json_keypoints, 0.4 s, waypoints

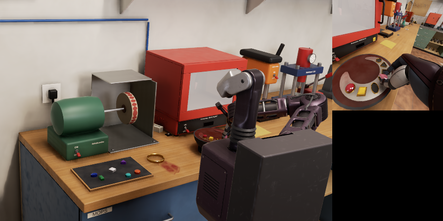R 496 -327 100, 49 13 -87, 25 -97 0, 6, tips 13 26 105, 13 50 106, 6 37 57, -8 35 51, -18 34 46. Base. Camera -725 710 733, 81 -49 -33, -49 -87 8
{"arm": {"points": [437.7, -342.0, 204.2, 492.7, -314.5, 100.3, 499.2, -339.2, 100.4], "thumb": [13.1, 25.5, 104.9], "index": [13.1, 50.1, 105.7], "middle": [5.7, 37.3, 56.7], "ring": [-8.1, 34.7, 50.6], "little": [-18.0, 34.2, 45.6]}, "base": [0.0, 0.0, 0.000]}

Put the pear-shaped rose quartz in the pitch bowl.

{"arm": {"points": [437.8, -342.3, 194.7, 493.0, -316.4, 90.9, 498.4, -335.7, 90.9], "thumb": [13.3, 31.7, 103.5], "index": [14.0, 44.1, 104.0], "middle": [5.7, 37.3, 56.8], "ring": [-8.2, 34.7, 50.6], "little": [-17.4, 34.2, 45.0]}, "base": [0.3, 0.0, 0.000]}
